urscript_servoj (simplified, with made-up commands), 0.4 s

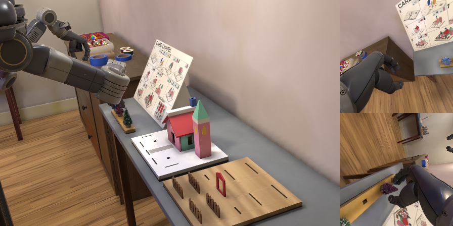R joints -15 58 -79 57 77 -39 -69, 426 267 54, 41 24 -88, -50 86 0, 39, tips 15 20 125, 24 74 126, 7 74 126, -10 40 66, -22 40 59. L joints 107 46 -61 120 48 -94 10, 333 471 223, 0 1 -100, -91 -42 0, 28, tips 15 -25 124, 24 -68 125, 6 -68 125, -10 -40 66, -21 -39 59. Torso joints 618. Base. Camera 136 -1258 635, 30 87 -39, 93 -36 -9
right: servoj([-0.2642, 1.0199, -1.3863, 0.9885, 1.3485, -0.6743, -1.2035])
right: rq_move(151)
right: set_thumb([0.015, 0.020, 0.125])
right: set_index([0.024, 0.074, 0.126])
right: set_middle([0.007, 0.074, 0.126])
right: set_ring([-0.010, 0.040, 0.066])
right: set_little([-0.022, 0.040, 0.059])
left: servoj([1.8653, 0.8054, -1.0619, 2.0951, 0.8343, -1.6445, 0.1700])
left: rq_move(181)
left: set_thumb([0.015, -0.025, 0.124])
left: set_index([0.024, -0.068, 0.125])
left: set_middle([0.006, -0.068, 0.125])
left: set_ring([-0.010, -0.040, 0.066])
left: set_little([-0.021, -0.039, 0.059])
set_torso([0.618])
set_base([0.000, 0.000, 0.0000])

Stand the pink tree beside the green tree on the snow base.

right: servoj([-0.2830, 0.9965, -1.3997, 0.9312, 1.3905, -0.6321, -1.2650])
right: rq_move(159)
right: set_index([0.024, 0.072, 0.126])
right: set_middle([0.007, 0.072, 0.126])
right: set_little([-0.021, 0.040, 0.059])
left: servoj([1.8645, 0.8066, -1.0610, 2.0954, 0.8352, -1.6453, 0.1709])
left: rq_move(182)
left: set_thumb([0.015, -0.026, 0.124])
set_base([0.000, 0.000, 0.0002])
